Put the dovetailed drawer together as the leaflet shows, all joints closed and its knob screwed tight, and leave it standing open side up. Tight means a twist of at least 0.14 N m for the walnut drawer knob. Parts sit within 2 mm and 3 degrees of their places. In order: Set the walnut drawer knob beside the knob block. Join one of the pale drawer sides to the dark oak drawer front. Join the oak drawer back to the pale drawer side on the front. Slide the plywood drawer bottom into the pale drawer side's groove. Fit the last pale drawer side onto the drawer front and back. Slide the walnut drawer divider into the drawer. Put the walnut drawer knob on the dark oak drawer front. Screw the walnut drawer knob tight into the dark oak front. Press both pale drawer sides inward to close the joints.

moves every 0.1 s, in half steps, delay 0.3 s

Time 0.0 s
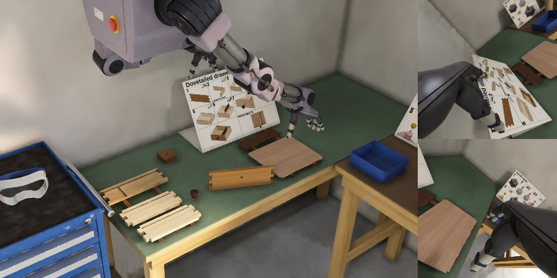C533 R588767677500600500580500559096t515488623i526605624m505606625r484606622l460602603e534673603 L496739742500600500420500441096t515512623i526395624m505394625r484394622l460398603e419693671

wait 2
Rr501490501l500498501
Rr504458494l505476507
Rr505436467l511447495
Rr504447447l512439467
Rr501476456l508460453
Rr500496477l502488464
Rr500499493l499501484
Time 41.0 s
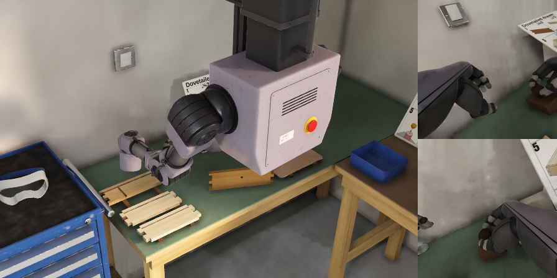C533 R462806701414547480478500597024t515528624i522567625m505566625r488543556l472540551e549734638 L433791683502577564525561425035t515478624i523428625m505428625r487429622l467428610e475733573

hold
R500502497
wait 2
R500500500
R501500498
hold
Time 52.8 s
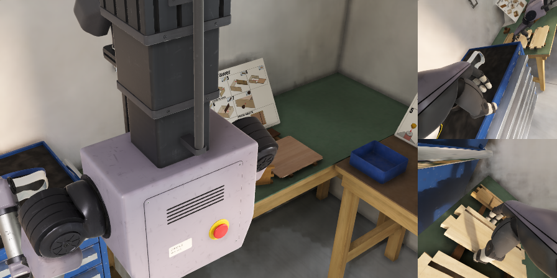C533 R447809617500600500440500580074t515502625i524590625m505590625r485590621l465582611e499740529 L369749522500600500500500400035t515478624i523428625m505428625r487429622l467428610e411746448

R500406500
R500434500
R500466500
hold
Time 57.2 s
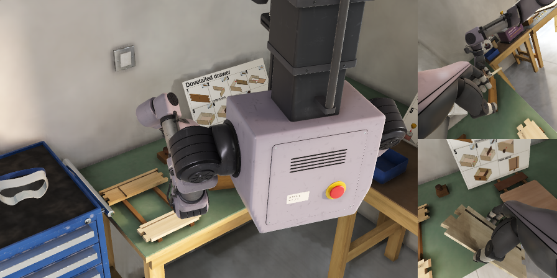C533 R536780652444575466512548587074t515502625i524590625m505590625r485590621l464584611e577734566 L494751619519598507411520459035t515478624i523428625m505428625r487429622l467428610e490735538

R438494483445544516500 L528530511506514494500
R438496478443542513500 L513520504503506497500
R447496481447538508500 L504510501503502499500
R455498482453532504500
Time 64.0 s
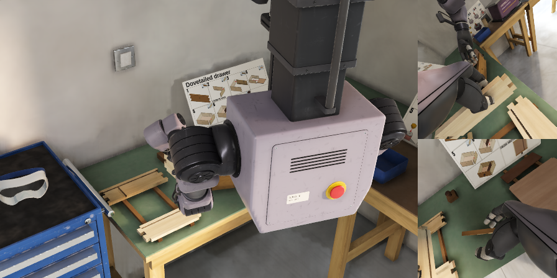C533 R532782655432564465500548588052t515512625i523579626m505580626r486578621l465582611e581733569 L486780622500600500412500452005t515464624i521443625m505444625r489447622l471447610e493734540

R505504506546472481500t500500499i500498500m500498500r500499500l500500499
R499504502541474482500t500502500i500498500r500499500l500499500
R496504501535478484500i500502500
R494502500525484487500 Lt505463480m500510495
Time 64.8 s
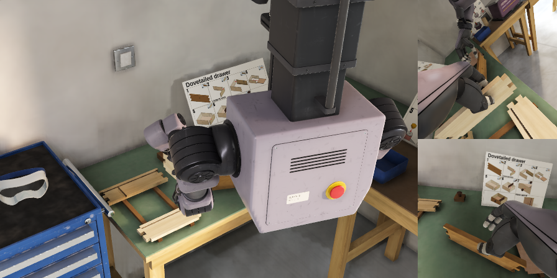C533 R536785658458590490472498596038t515520625i523573625m505574626r487574621l466575609e580738561 L487780622500600500412500452005t516464624i521443625m505444625r489447622l471447610e493734540

hold
hold
hold
R498500499
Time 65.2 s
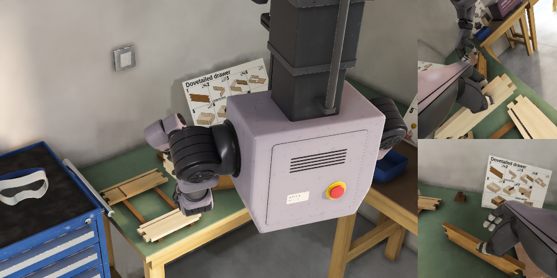C533 R536785658460591493470495595038t515520625i523573625m505573626r487574621l466574609e579738560 L487780622500600500412500452005t515464624i521443625m505444625r489447622l471447610e493734540

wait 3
R500514500
R498530499
R498550499
R500560500
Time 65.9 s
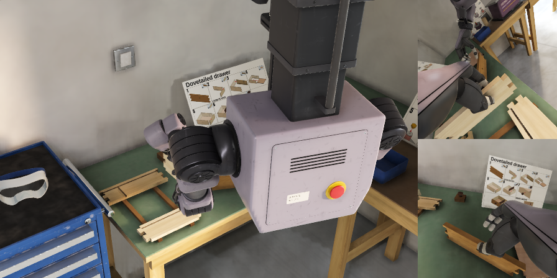C533 R536785658460591493470495595038t515520625i523573625m505573626r487574621l466574609e579738560 L487780622500600500412500452005t515464624i521443625m505444625r489447622l471447610e493734540

R501564498
R502556501t500503500i500499500m500498500r500499500l500498500
R500542500t500506500i500496500m500495500r500495500l501495500
R502526501m500494500
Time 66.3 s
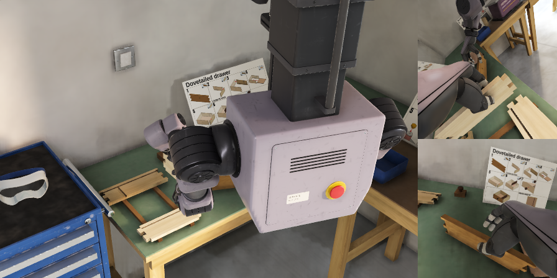C533 R535796658460591492470495595038t515520625i523573625m505573626r487574621l466574609e580737561 L487780622500600500412500452005t515464624i521443625m505444625r489447622l471447610e493734540

R500512500t500506500i500495500m500494500r500495500l501495500
R500506500t500505500i500495500m500494500r500496500l501495500
Rt500505500m500494500r500496500l501495500
Rt500505500i500495500m500494500r500496500l501495500
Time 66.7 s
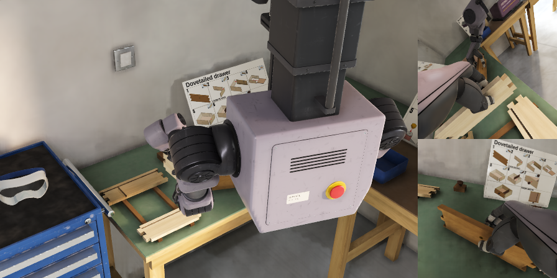C533 R535803658460591492470495595028t515526625i523570625m505568626r487569621l467570609e580736564 L487780622500600500412500452005t515464624i521443625m505444625r489447622l471447610e493734540

Rt500505500i500495500m500494500r500496500l501495500
Rt500505500i500495500m500494500r500496500l501495500 Lt504463481i498525488
Rt500505500i500495500m500494500r500496500l501495500
Rt500500499i500495500m500499499r500495500l501495500
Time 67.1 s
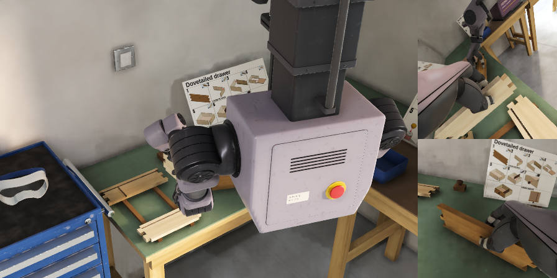C533 R535804658460591493470495595015t515532625i522563625m505560626r488564621l469563609e580736564 L487780622500600500412500452005t515464624i521443625m505444625r489447622l471447610e493734540

Rt500504499i500499500m500497499r500495500l501494500
Rt502520493i499493497m500494497r501493500
Rt504535484i499485493m500490495
Rt506543476i498478490m500486493
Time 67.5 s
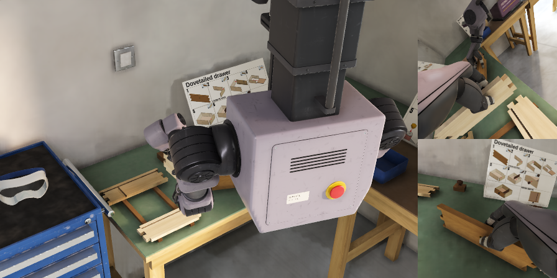C533 R535804658460591493470494595012t515532625i522560626m505558626r488559621l470558609e580736564 L487780622500600500412500452006t515465624i521443625m505444625r489447622l471447610e493734540

Rt506541477r501493497
Rr501492496
Rm500485493l500497499
Rl500497499
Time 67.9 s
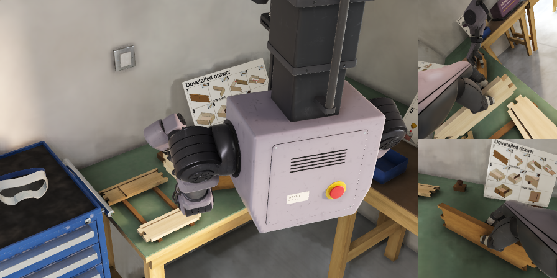C533 R535804658460591493470495595008t515536624i522560625m505558626r488556622l470555610e580736564 L487780622500600500412500452006t515465624i521443625m505445625r489447622l471447610e493734540

hold
hold
R501496498 L504500501
R500490494500496500500 L510502503
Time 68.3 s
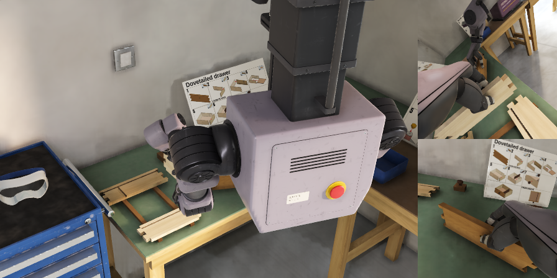C533 R535804658460591492470495595008t516536624i522560625m505558626r488555622l471553609e580736564 L487780622500600500412500452006t515465624i521443625m505445625r489447622l471447610e493734540

R499488483500488500500 L525506508501500498500
R501488471500480500500 L539514515503500497500
R503490459500472500500 L545532516
R502494448500466500500 L539554515503502499500
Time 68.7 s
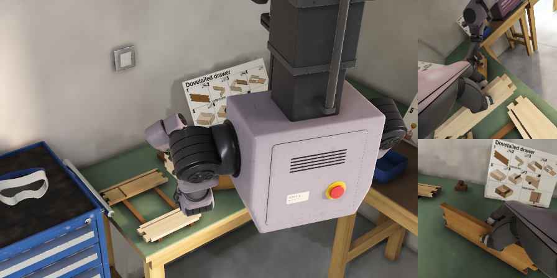C533 R535803656460591491466495594008t516536624i522560625m505557626r489555621l471552609e580737562 L489780623500600500412500452006t515465624i521443625m505445625r489447622l471447610e495734540

R499498443499464502500t505539478i498477490r500495498l499500500 L526568510
R499500443499464502500 L512572508
R499500451499468502500 L505564506
R496504459500474500500 L503552503
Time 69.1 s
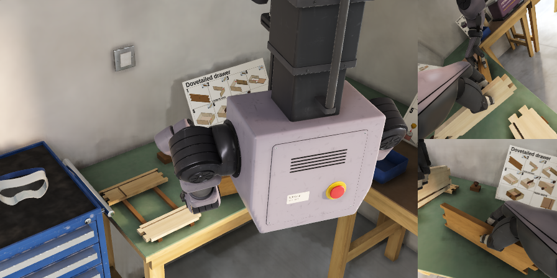C533 R536801647463592484450495586008t516536624i522560625m505557626r489555621l471552609e583739559 L496788625502600501412502453006t515465624i521443625m505445625r489447622l471447610e498733541

R496506473498484499500 L501534503
R494506486497492501500 L497518501
R497502495 L497508501
hold
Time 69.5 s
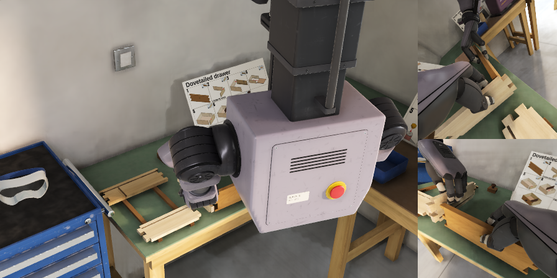C533 R535802637467591477433494574008t516536624i522560625m505558626r489555621l471553609e585742555 L498801626502600501412502453005t515465624i521443625m505445625r489447622l471447610e496731544

hold
hold
R500500500501498503500 L502502501500498500500
R498502499503496505500t504539479r500494497l500499500 L502506501500496500500
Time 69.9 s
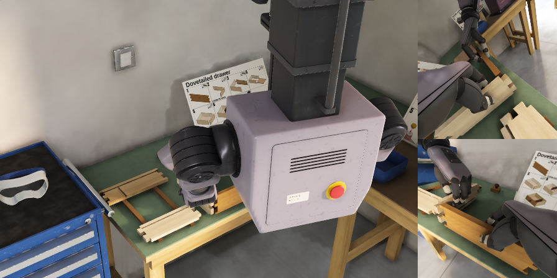C533 R535803636467591476432494573008t516536624i522560625m505558626r489555621l471553609e585742555 L497803626502600501412502453005t515465624i521443625m505445625r489447622l471447610e496731544

R499504497504494508500
R498504499504494508500
R500502500
Lt504464481i498525487
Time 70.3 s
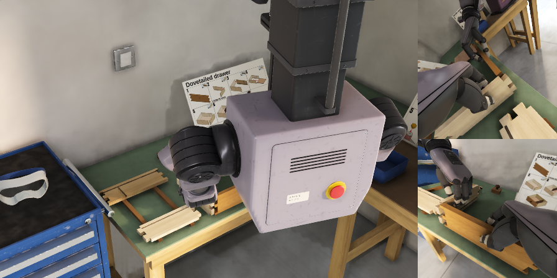C533 R535803636465591476431492572008t516536624i522560625m505557626r489555621l471553609e585742555 L498803626502600501413502451005t515465624i521443625m505445625r489447622l471447610e496731544

hold
hold
hold
hold
L499498502
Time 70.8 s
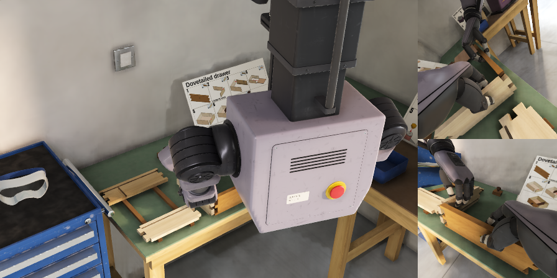C533 R534804636463590477429489570008t516536624i522560625m505557626r489555621l471552609e587742556 L498803626502600501413502451005t515465624i521443625m505445625r489447622l471447610e496731544

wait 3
R496498499
R493498496498500499500
R491498495
R493498496
R494498498 L501500498
R496500499 L503500497
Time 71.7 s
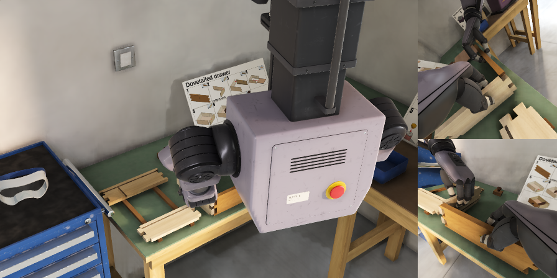C533 R534804635463590476429490570008t516536624i522560625m505557626r489555621l471552609e586742556 L498803626502600501413502451005t515465624i521443625m505445625r489447622l471447610e496731544

R495500496
R491498495
R490498493 Lt505463481m500509495l500502499
R491500495
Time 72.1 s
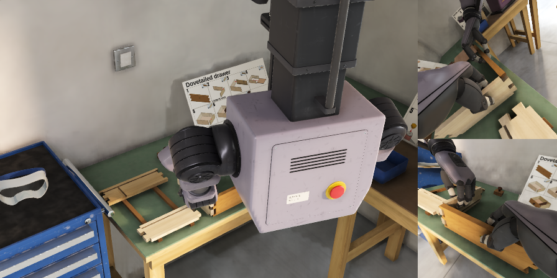C533 R533804635464590476429490570008t515536624i522560625m505557626r489555621l471553609e585742555 L498803626502600501413502451006t515465624i521444625m505445625r489447622l471447610e496731544

Rt504538479i498477489m500486493r500495498
hold
hold
Rt501521492i499488496m500493497r500497499 Lt502480493i499513495m500504498r500504498
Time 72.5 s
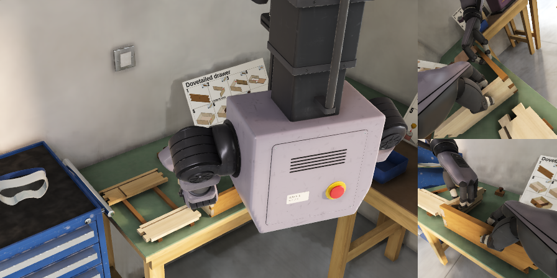C533 R531804633464590476429490570008t515536624i522560625m505557626r489555621l471553609e584742554 L498803626502600501413502451006t515465624i521444625m505445625r489447622l471448609e497731544

Rt500501500i500500501m500499500r500499500 Lt499500500i500501500m500501500r500501500l500499500
Rt500499500i500501500m500501500r500501500l500501500 L499498502t500501500i500499500m500499500r500499500
Lr500499500
Rt500500499i500501499m500501499r500502500l500502500 Lt500499499i500499499m500499499r500499500l500499500
R500500500m500501500r500502500l500502500 Lt500500499i500499500m500498500r500498500l500498500
Rt500496500i500505500m500506500r500505500l499506500 Lt500503499i500495500m500495500r500495500l499495500
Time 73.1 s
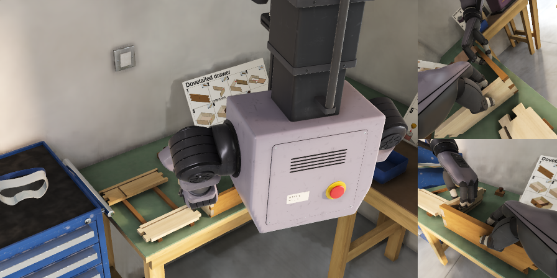C533 R531804633463590476429490570012t515533625i522561626m505559626r488556622l471553609e584742554 L498803626502600501413502451010t514468624i521443625m505444625r489446622l471447609e497731544

Rt500492500i501508500m500508500r499509500l498508500 Lt500507500i501491500m500491500r499492499l498488500
Rt500489500i501510500m500510499r499512500l497513500 Lt500509500i501489500m500489500r499486500
Rt500493500 Lm500491500l497487500
Ri500502500l498509500 Lt500503500
